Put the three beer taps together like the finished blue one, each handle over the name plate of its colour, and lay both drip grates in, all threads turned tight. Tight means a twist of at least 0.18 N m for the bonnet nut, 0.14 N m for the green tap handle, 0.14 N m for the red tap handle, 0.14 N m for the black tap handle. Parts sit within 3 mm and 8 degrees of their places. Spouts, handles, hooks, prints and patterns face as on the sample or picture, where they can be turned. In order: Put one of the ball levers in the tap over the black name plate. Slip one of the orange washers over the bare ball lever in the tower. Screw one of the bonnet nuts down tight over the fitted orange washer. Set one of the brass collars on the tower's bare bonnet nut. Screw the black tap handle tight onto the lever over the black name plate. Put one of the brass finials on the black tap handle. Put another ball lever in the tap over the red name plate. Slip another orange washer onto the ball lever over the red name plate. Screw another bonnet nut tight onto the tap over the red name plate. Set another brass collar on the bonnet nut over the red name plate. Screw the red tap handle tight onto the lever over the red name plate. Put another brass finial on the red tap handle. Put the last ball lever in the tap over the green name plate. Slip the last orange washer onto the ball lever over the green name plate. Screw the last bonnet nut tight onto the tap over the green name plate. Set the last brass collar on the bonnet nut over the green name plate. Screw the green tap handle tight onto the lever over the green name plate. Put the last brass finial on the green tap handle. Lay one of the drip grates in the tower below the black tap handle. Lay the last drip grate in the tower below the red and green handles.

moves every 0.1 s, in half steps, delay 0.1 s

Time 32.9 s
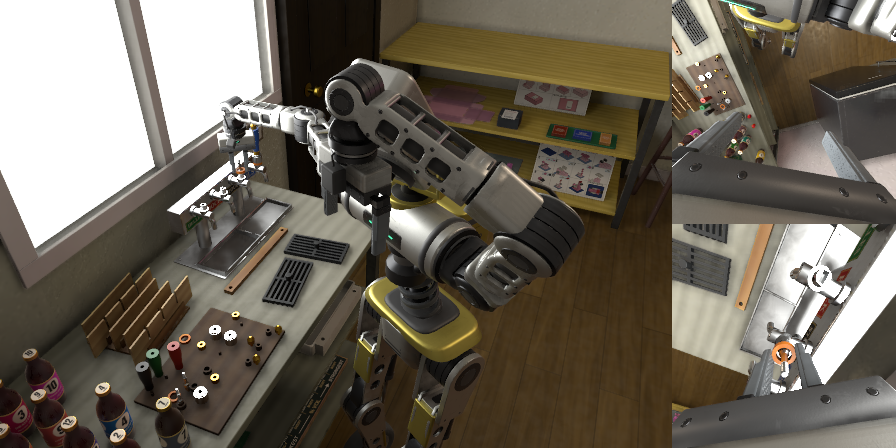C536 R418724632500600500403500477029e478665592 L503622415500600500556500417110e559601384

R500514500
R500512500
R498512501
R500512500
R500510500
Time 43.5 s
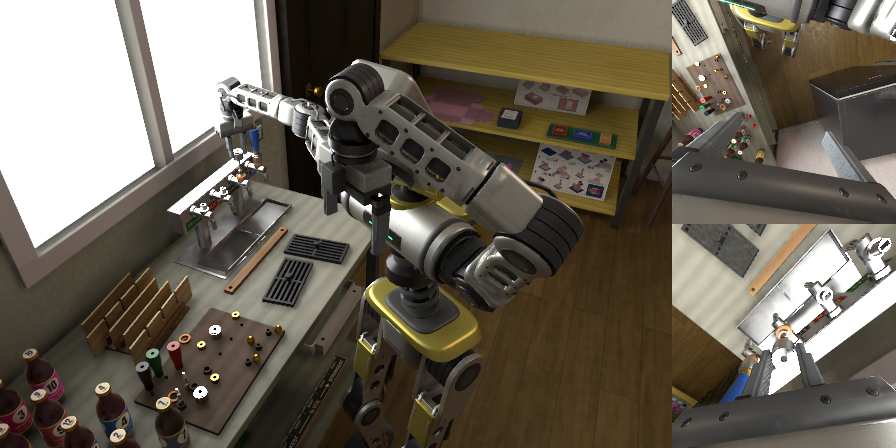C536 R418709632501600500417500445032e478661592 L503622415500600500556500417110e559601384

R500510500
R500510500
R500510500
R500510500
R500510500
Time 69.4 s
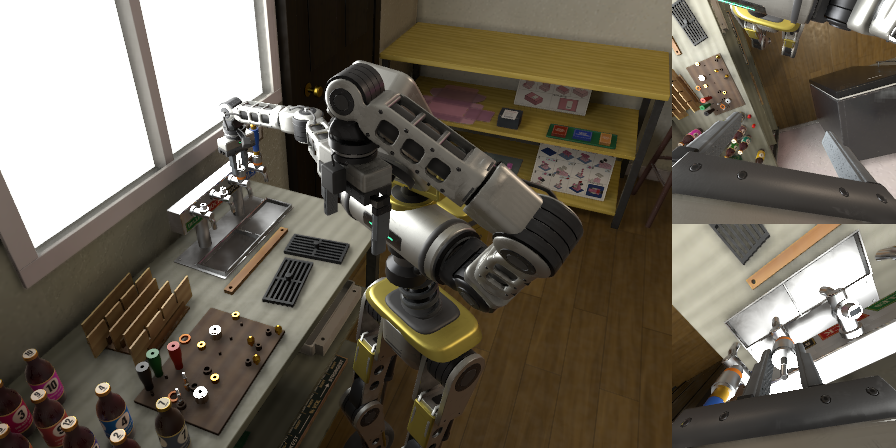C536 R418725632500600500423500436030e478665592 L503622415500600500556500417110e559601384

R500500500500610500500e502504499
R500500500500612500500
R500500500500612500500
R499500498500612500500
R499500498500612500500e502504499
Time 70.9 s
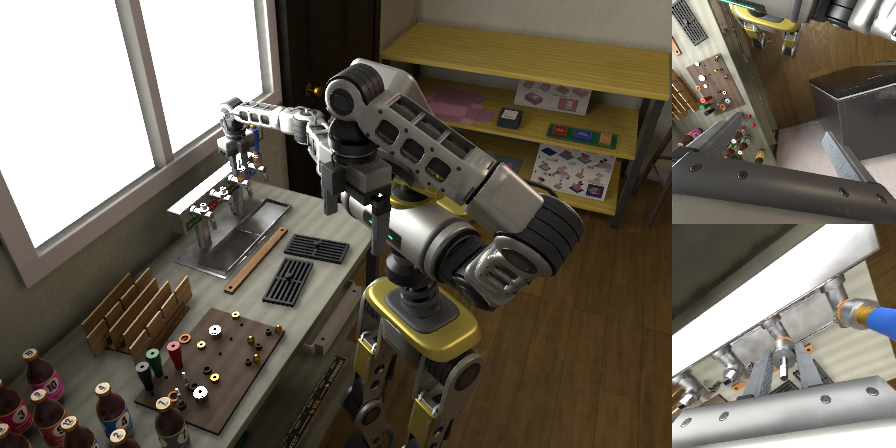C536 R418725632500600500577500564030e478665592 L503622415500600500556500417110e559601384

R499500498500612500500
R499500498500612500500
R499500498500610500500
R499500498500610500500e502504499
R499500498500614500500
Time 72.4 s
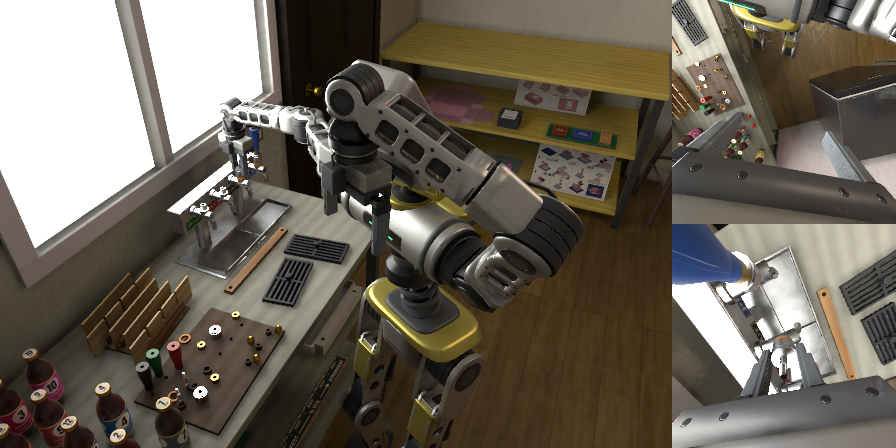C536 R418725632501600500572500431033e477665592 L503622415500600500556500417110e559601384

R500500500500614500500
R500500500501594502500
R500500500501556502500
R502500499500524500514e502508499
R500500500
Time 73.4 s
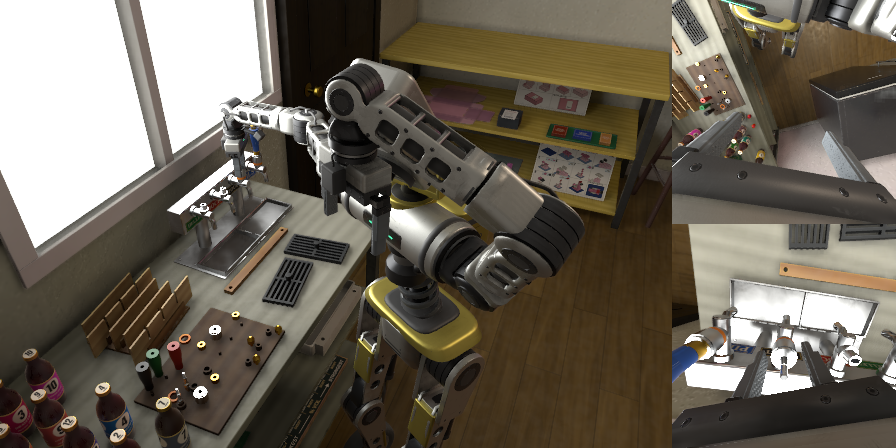C536 R418724632501600500492500400047e478666592 L503622415500600500556500417110e559601384

R500438500
R501434491500496500500
R500446474500486500500
R503464454500472500500
R504484425500458500500e547508509
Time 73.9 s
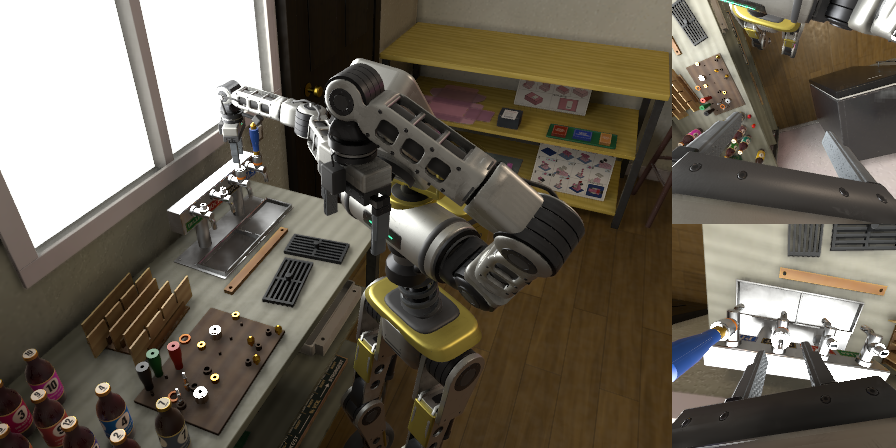C536 R418709628500600500500500400047e482661593 L503622415500600500556500417110e559601384

R506500405500448500500e547516509
R506512394500440500500e542512507
R506522392499438498488e534508504
R506528392497438499500e522512502
R506532392497438499500e513508501
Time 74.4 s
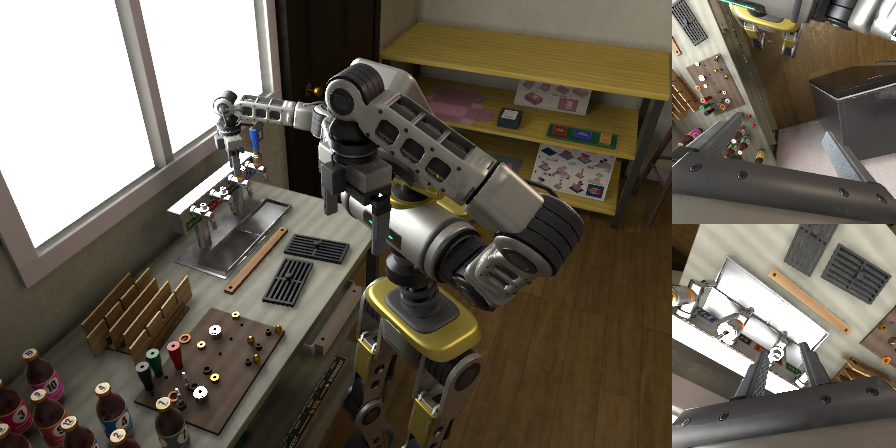C536 R420711602500600502550501413035e492664595 L503622415500600500556500417110e559601384

R505538394498438501500e504504500
R505544396498436501500e493506499
R504548399497436499500e488508498
R504552403499438498500
R505558405500438500500
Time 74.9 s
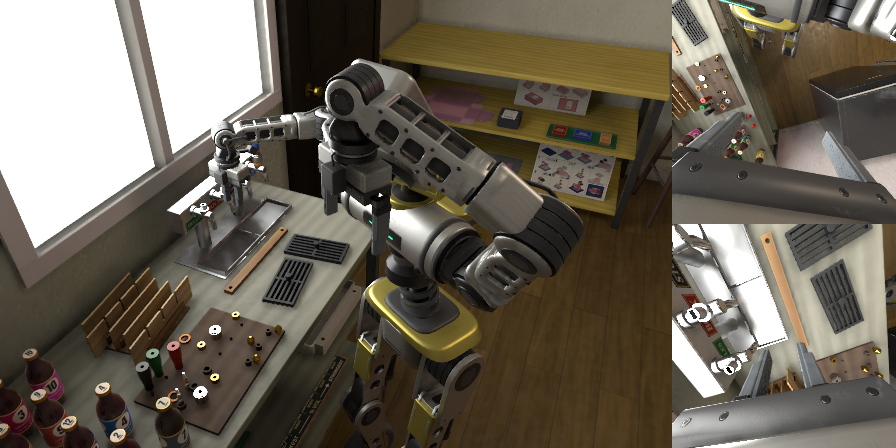C536 R421721576500600501587500451035e491666595 L503622415500600500556500417110e559601384

R505562407498438501500
R505564412498440501500
R504566414500440500500e445498488
R505570416500438500500e433500480
R505570416498438501500
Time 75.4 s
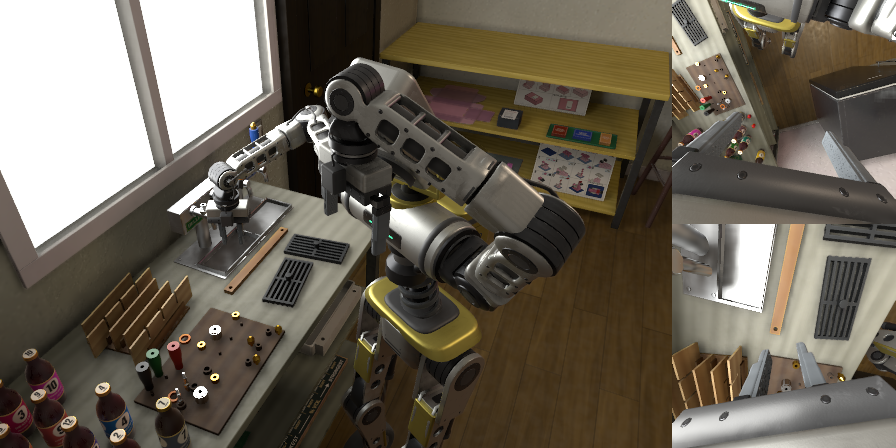C536 R423740549500600501599500514035e475664591 L503622415500600500556500417110e559601384

R505572416498438501500
R504572420500440500500
R503572423500442500500
R503568432500446500500
R503562449500454500500
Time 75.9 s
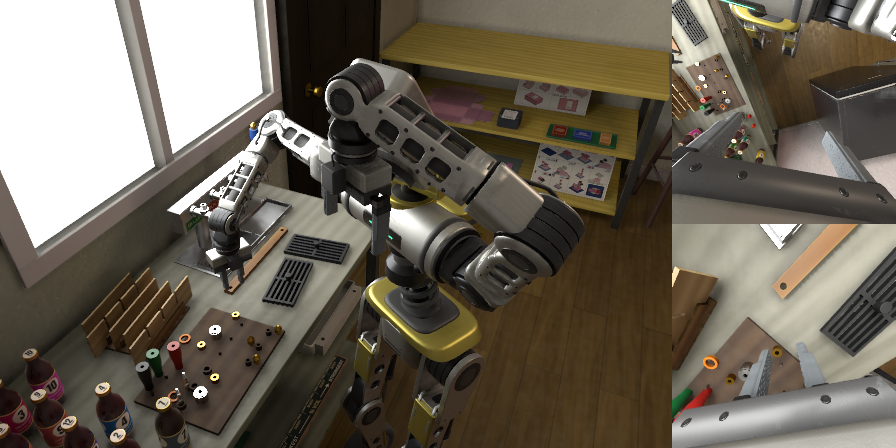C536 R424758529500600500579500561035e455663580 L503622415500600500556500417110e559601384

R503550464498466501500e462520459
R501538480498482501500e479520476
R501524493500492500500
hold
R500502500
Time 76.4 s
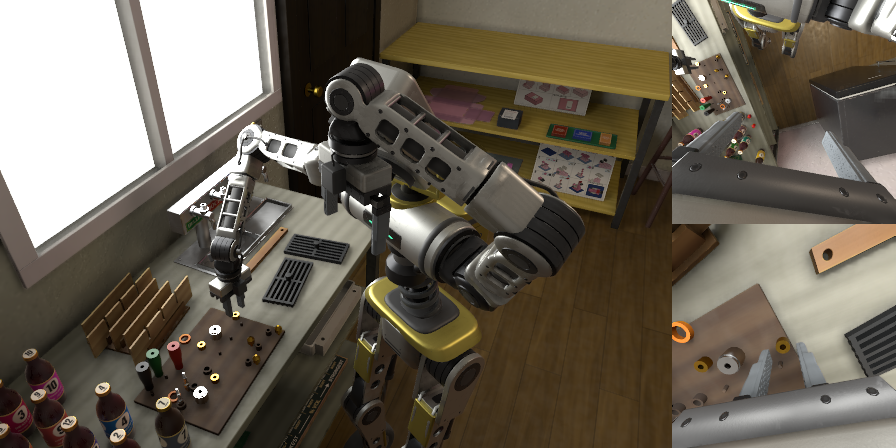C536 R425771520500600500559500581035e444667570 L503622415500600500556500417110e559601384

R500500500
hold
R498504501
R496512502500502500500
R498520501
R498522501499502498500
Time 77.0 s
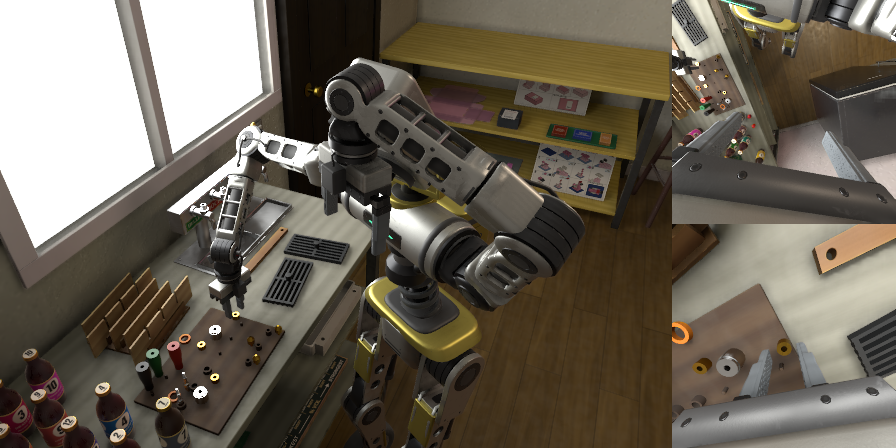C536 R424772521500600500560500580035e444668569 L503622415500600500556500417110e559601384

R500518500
R500512500
R500506500
hold
hold
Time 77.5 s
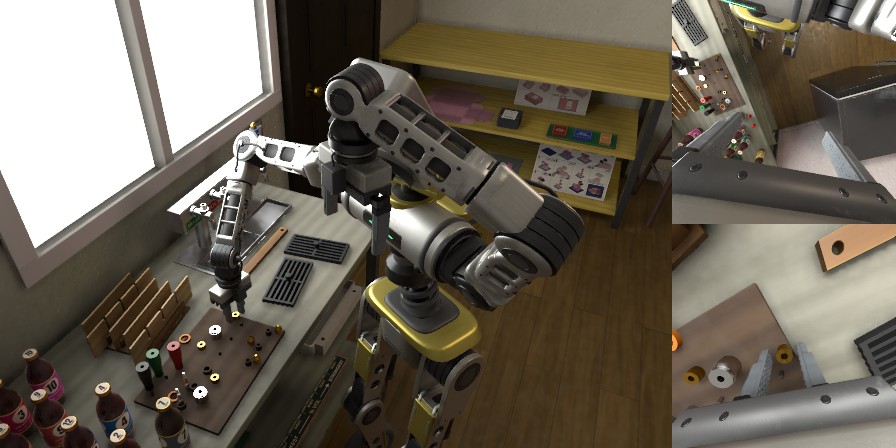C536 R424776521501600500560500580035e442669567 L503622415500600500556500417110e559601384

R500500500500500500465
hold
hold
hold
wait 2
R500484504
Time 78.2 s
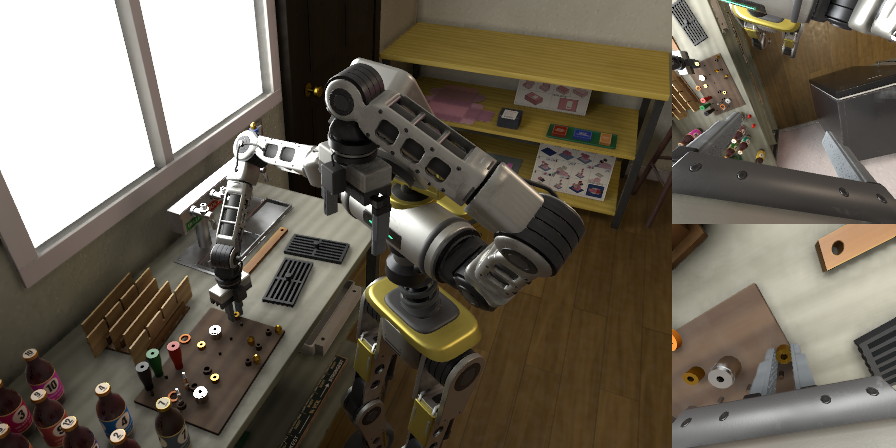C536 R424776521501600500560500580019e442669567 L503622415500600500556500417110e559601384

R499466513
R498448531
R498440553
R496438575500500500500
R495438588
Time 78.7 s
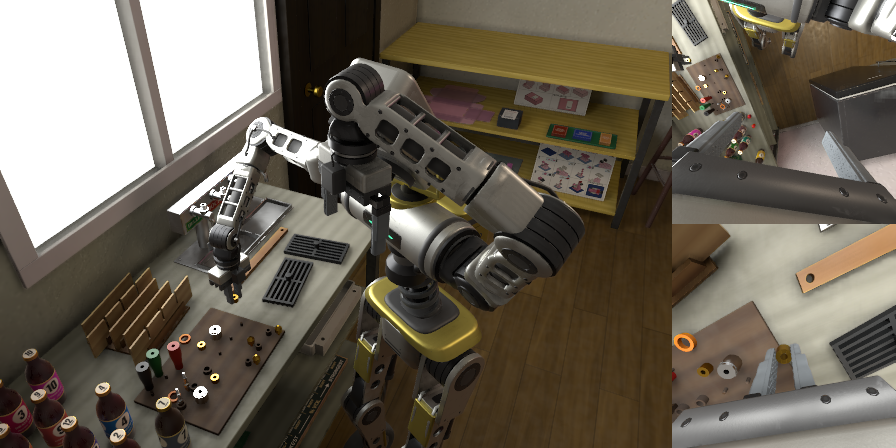C536 R424764529500600500560500580019e450665576 L503622415500600500556500417110e559601384

R495442595
R496444597e587488549
R494444597e583494540
R494444597e579494528
R494444597e568492520
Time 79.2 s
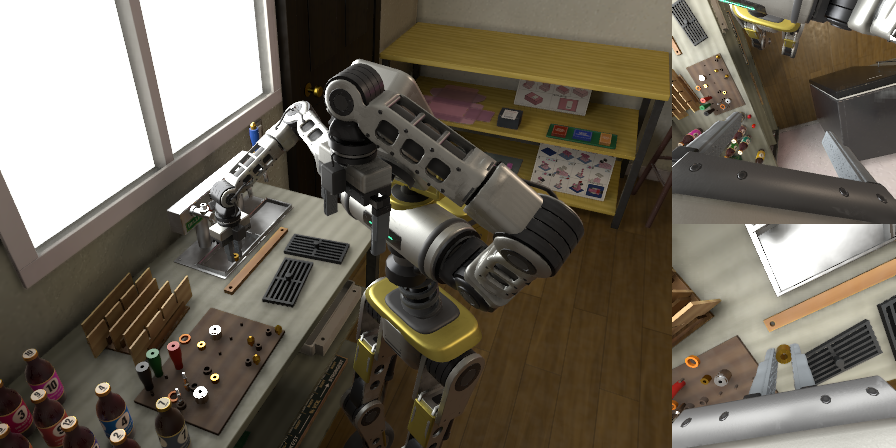C536 R422747558500600499560500580019e477660592 L503622415500600500556500417110e559601384

R494446597e558496515
R494444597
R494444597
R494444597
R494444595
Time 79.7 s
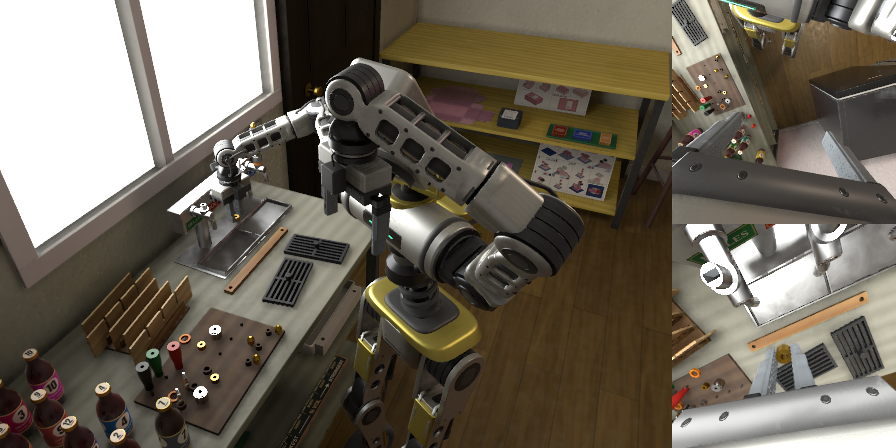C536 R421733582501600499560500580019e488658595 L503622415500600500556500417110e559601384

R496446597503498501500e512500502
R496446597e504500500
R494444597e491498499
R494444595500500500500
R493446594
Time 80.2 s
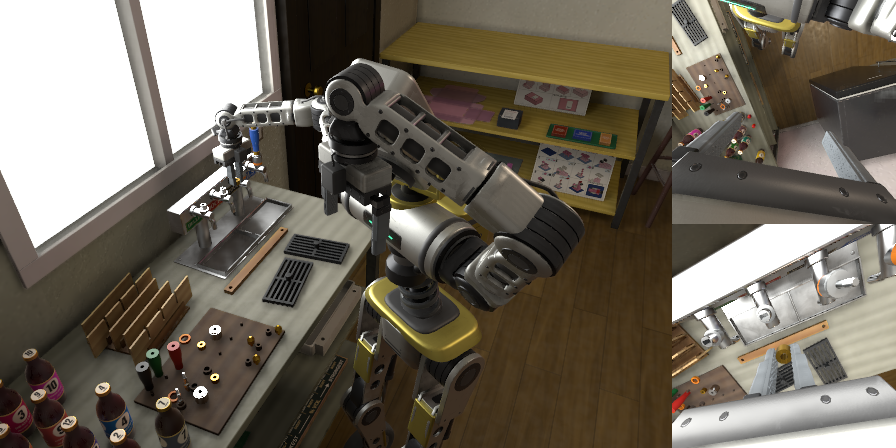C536 R419717609500600500560500580019e490657595 L503622415500600500556500417110e559601384

R494452591
R496464580
R497478566
R497496546
R498510527
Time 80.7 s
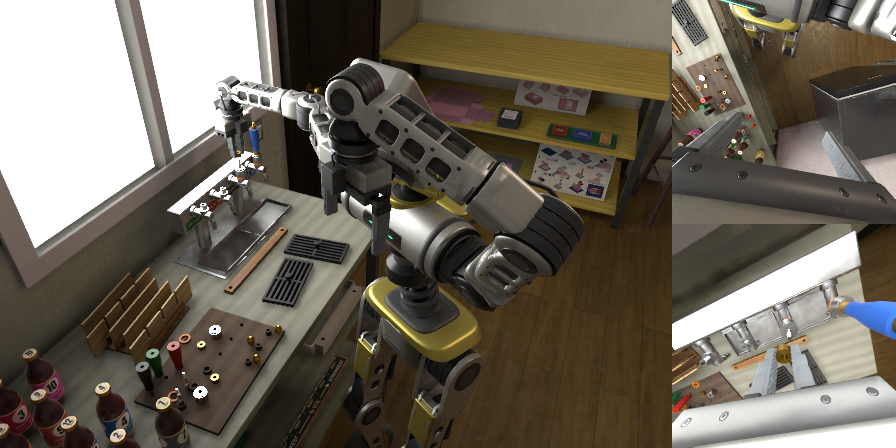C536 R418707630500600499560501580019e480655593 L503622415500600500556500417110e559601384

R498512512
hold
hold
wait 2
R500504500
R500510500502498499500
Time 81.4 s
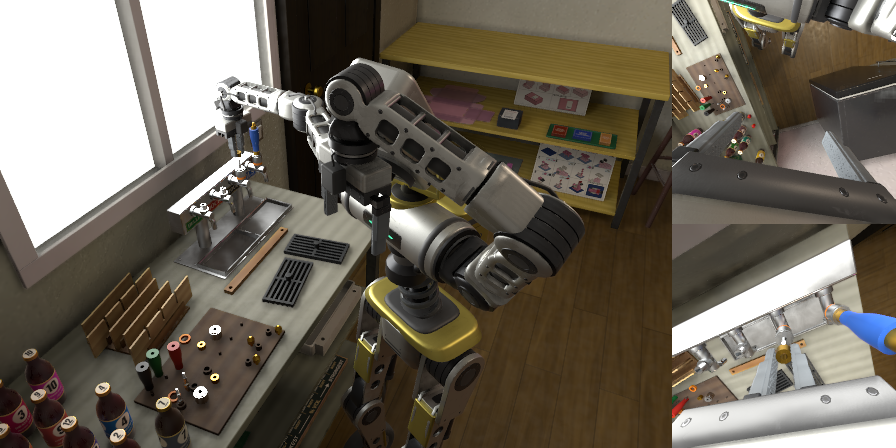C536 R418709632500600500559500580019e478656592 L503622415500600500556500417110e559601384

R500512500
R500510500
R500510500
R500512500
R499512498
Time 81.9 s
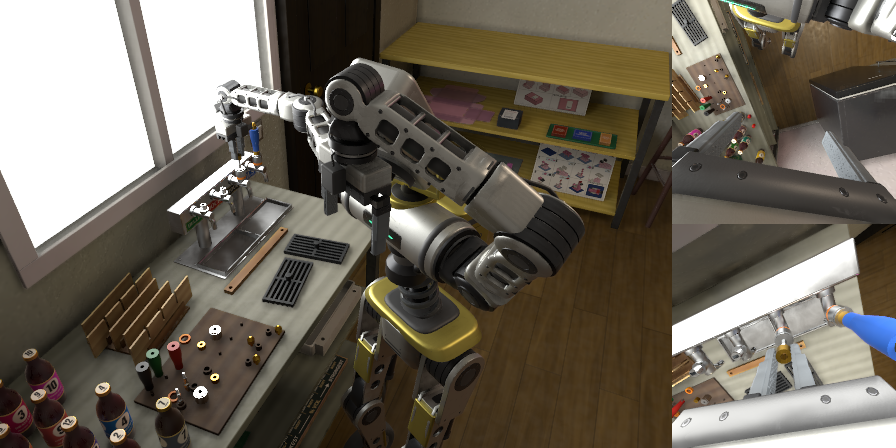C536 R418712632500600500559499581019e478656592 L503622415500600500556500417110e559601384

R499510498
R500510500
R500510500
R500510500
R500510500
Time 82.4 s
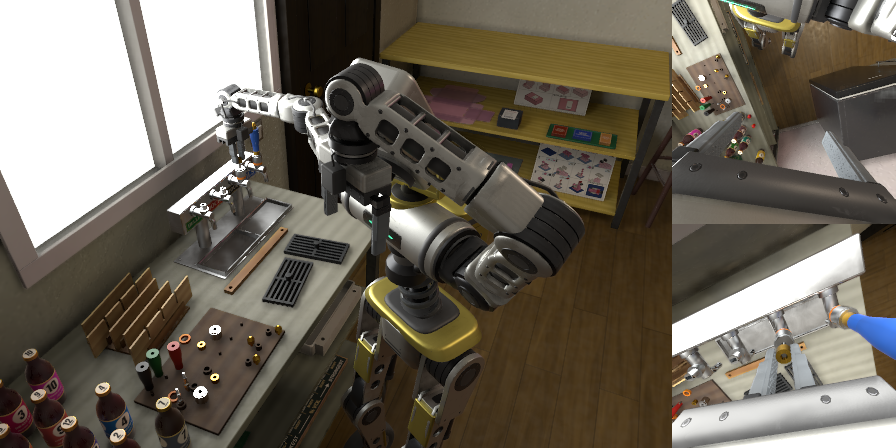C536 R418715632500600500559499581019e478657592 L503622415500600500556500417110e559601384

R498508501500494500500e496508500
R498504501500484500500e498512501
R500502500500474500500
R501504497500466500500
R502504499500462500500
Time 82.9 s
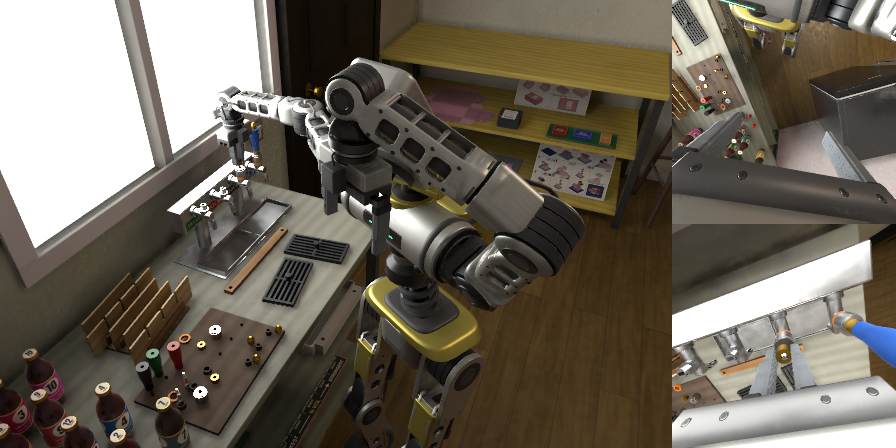C536 R418716632500600500550500587019e478659592 L503622415500600500556500417110e559601384

R503504501500462500500
R499504503500462500500
R499500503500462500500
R497500499500462500500
R498502496500462500500
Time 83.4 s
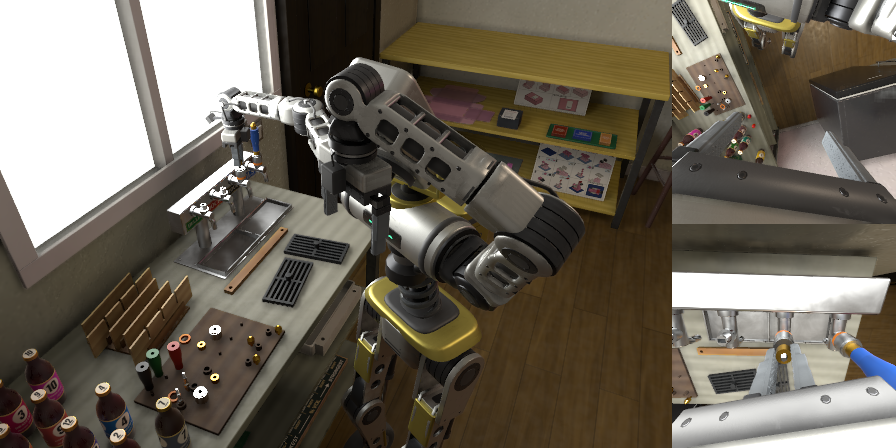C536 R418717632500600500516500599019e478658592 L503622415500600500556500417110e559601384

R499502498500462500500
R503502501500466500500
R503504501500478500500
R500508500
R498510501
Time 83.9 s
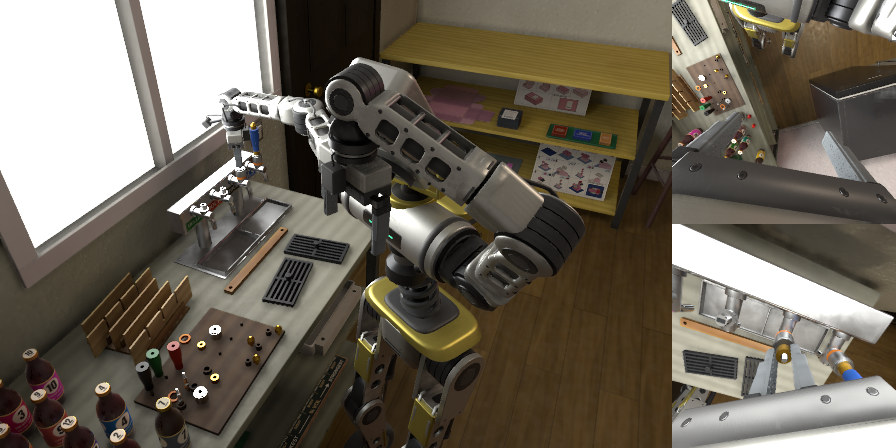C536 R418718632500600500485500599019e478658592 L503622415500600500556500417110e559601384

R498510501
R500508500
R502506499500500500516
hold
R500502500
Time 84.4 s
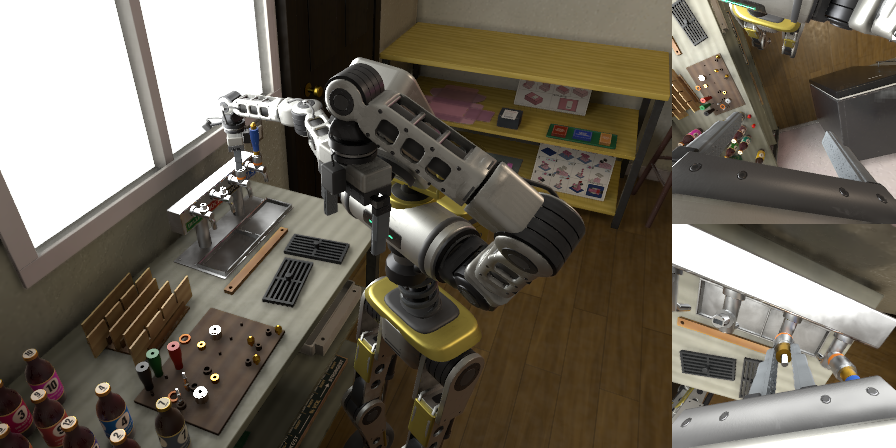C536 R418720632500600500484500599031e478659592 L503622415500600500556500417110e559601384

hold
hold
hold
R500484500
R500466500
R500452496e505496502
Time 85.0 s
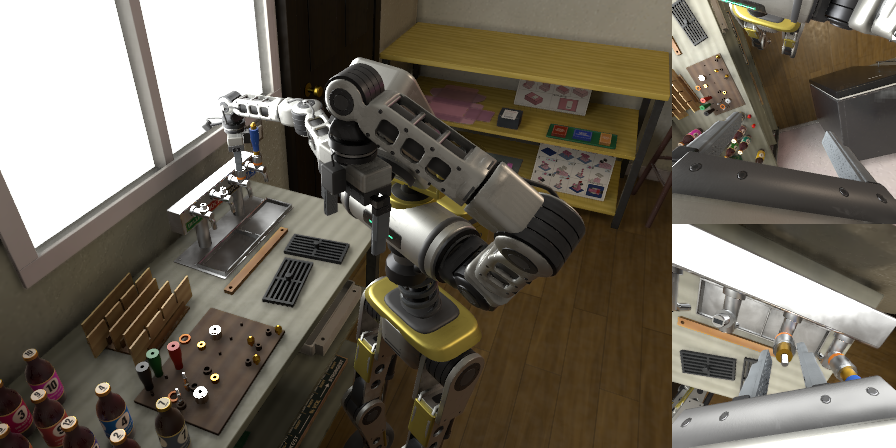C536 R418719632500600500484500599035e478659592 L503622415500600500556500417110e559601384

R497448486500498500500e509496501
R493460466500492500500e510488504
R487480443500486500500e517490506
R482500419500480500500e522500506
R477514406500476500509
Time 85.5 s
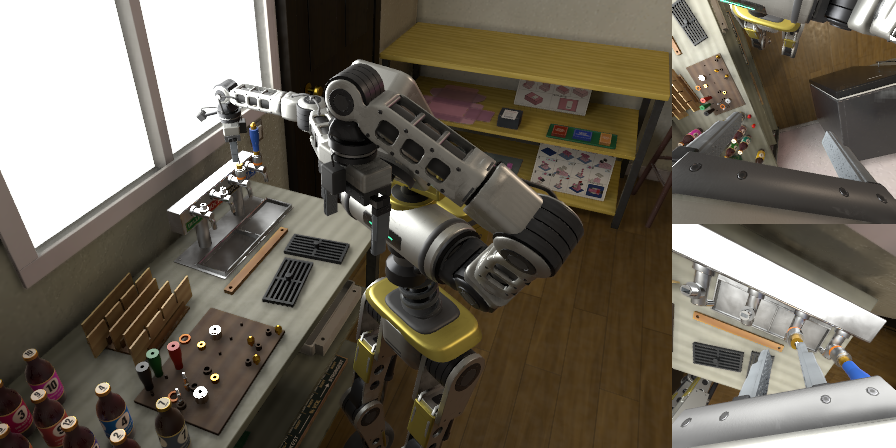C536 R416708625500600500479500598035e481656593 L503622415500600500556500417110e559601384

R476524399500476500500
R476526398499476498500
R476526399497474499500
R476526399498474501500
R478526399500474500500e476510495
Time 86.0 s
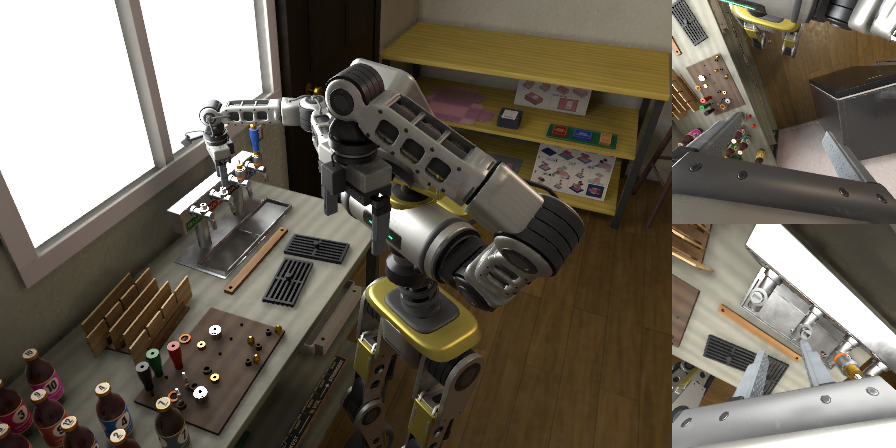C536 R410714598500600501457500590044e482656593 L503622415500600500556500417110e559601384

R477526397500474500500
R476526398498476501500
R476526399498476501500
R476526399500474500500
R476526399500474500500
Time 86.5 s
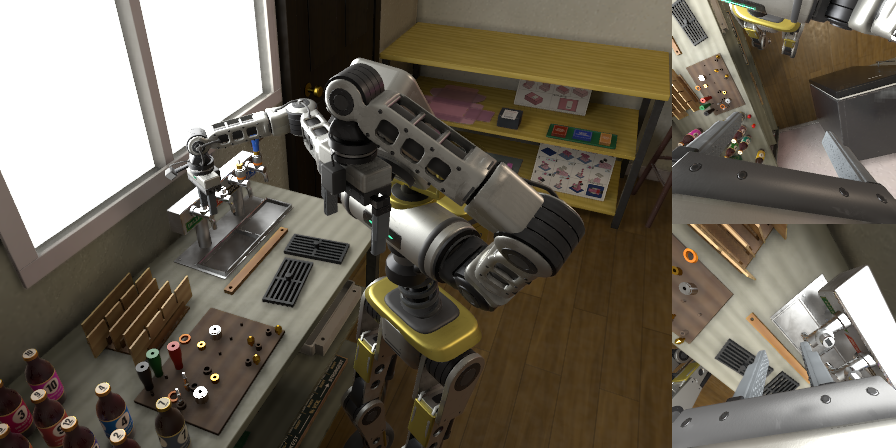C536 R404721570500600501436499577044e473658590 L503622415500600500556500417110e559601384

R476526399500474500500
R476526399498476501500
R478526399498476501500
R476526399500474500500
R476524399500474500500
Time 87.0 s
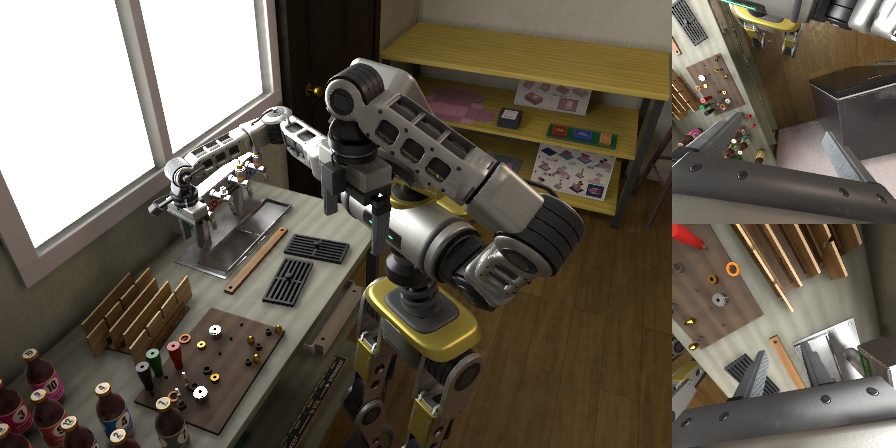C536 R398728542500600500420500560044e457660582 L503622415500600500556500417110e559601384

R476524399500474500500
R476526399500476500500
R476526399500476500500e441512429
R476526399498474501500
R476524398498474501500
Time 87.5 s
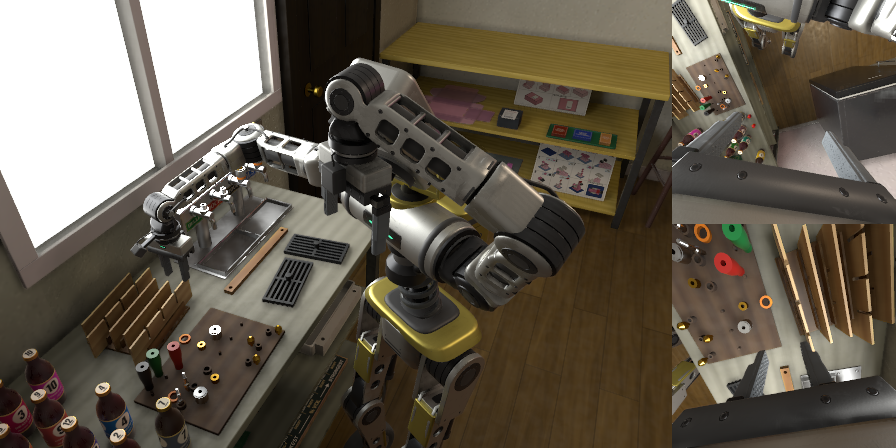C536 R390736512500600501407500536044e437665561 L503622415500600500556500417110e559601384

R478526399500474500500
R476524399500474500500
R476526399498476501500
R476526399499476503500
R478528403501476502500
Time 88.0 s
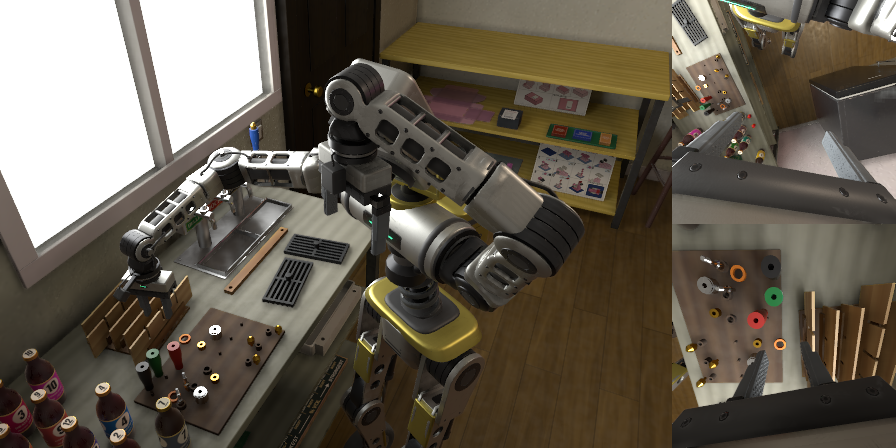C536 R385743487501600500401501515044e429670541 L503622415500600500556500417110e559601384

R480528409500476500500
R482532425500480500500
R486534445499484503500
R491530467499490503500
R496524484
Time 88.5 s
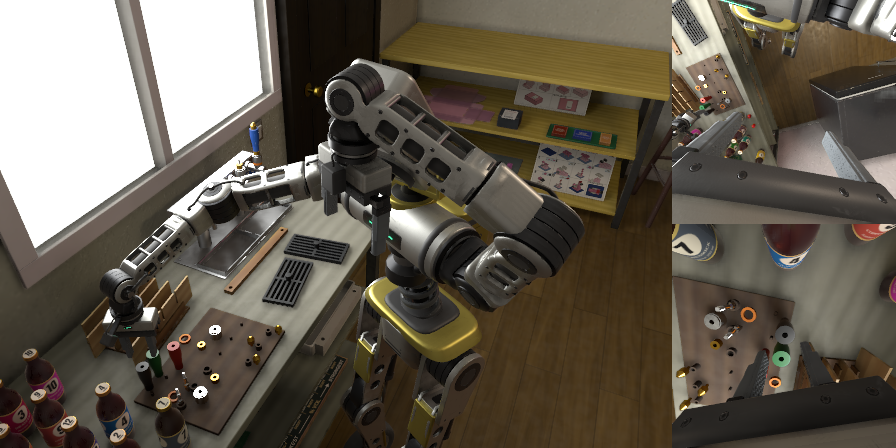C536 R380751464500600500400500495044e427676515 L503622415500600500556500417110e559601384

R498514494
R499504498
hold
hold
R498508501
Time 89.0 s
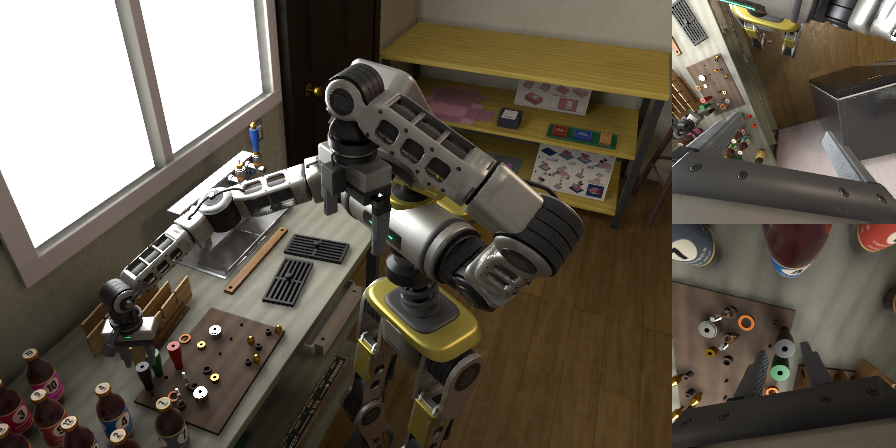C536 R379755462500600500400500493044e428678511 L503622415500600500556500417110e559601384

R496516502
R498528501
R500536500
R502532499
R500520500
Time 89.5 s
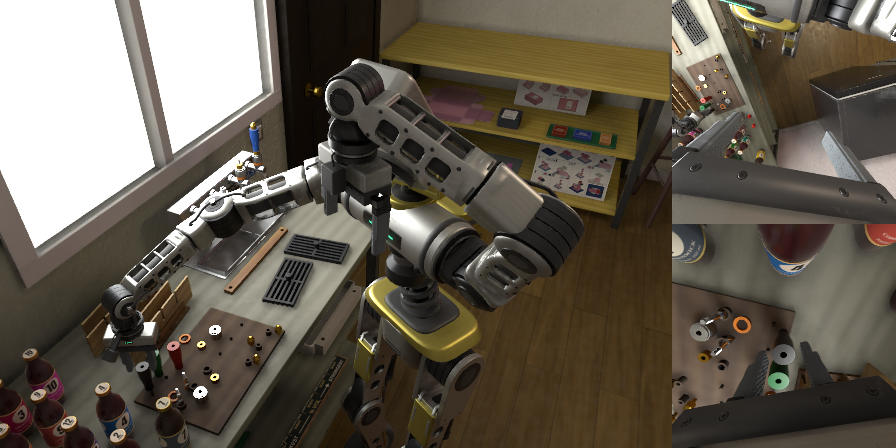C536 R379760462500600500400500493044e429681508 L503622415500600500556500417110e559601384

R500512500
R500508500
hold
hold
R500500500500500500460
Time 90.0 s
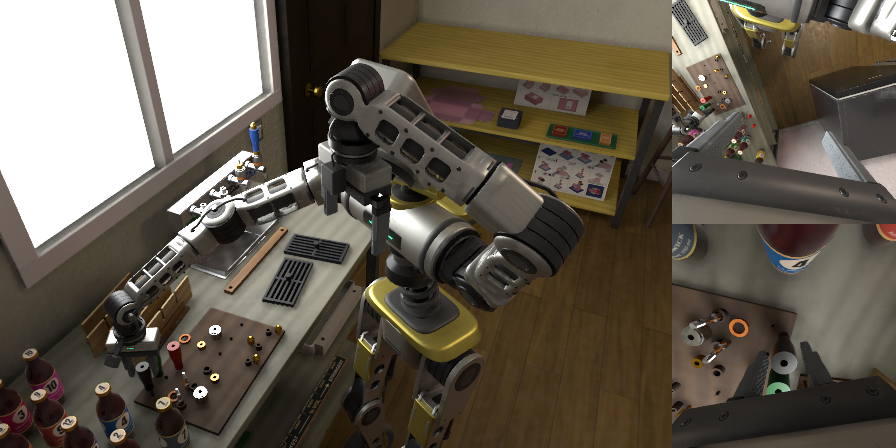C536 R379764462500600500400500493044e430683507 L503622415500600500556500417110e559601384

R500500500500500500460
R500500500500500500471
hold
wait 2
R500482500
R500462500
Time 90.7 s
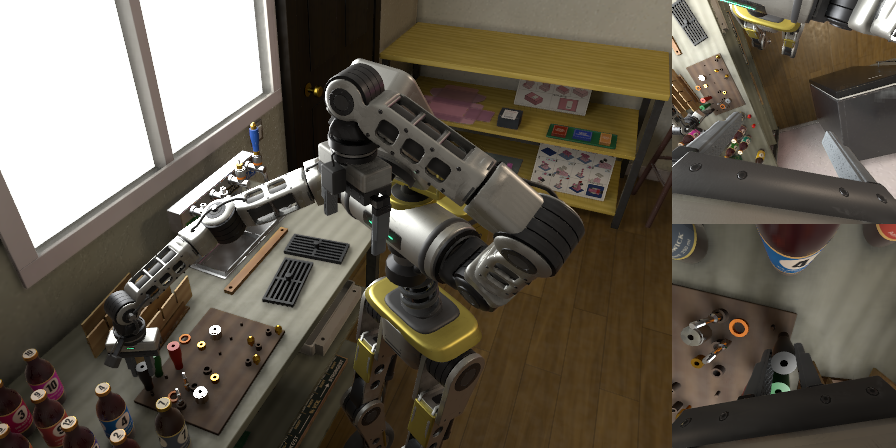C536 R379762462499600500400499493028e430682507 L503622415500600500556500417110e559601384

R498436501
R501420502
R502414506
R505420517
R509432544
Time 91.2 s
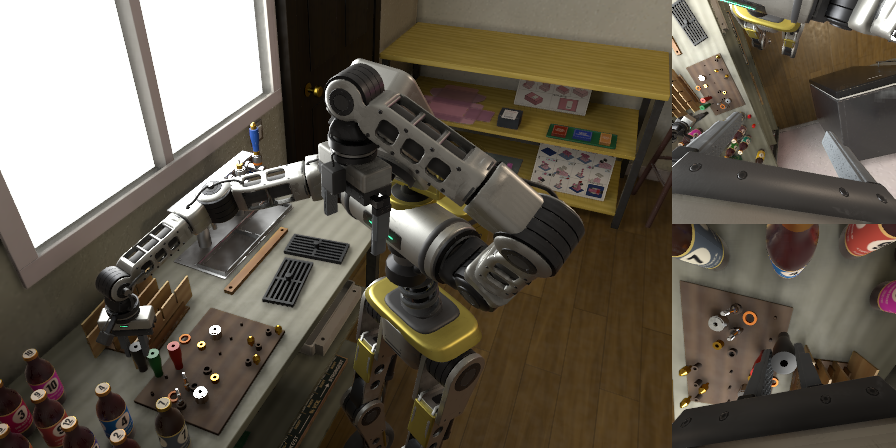C536 R379744463499600500400499493028e427674515 L503622415500600500556500417110e559601384

R516444571
R521456593
R524464602
R526470606
R526472606
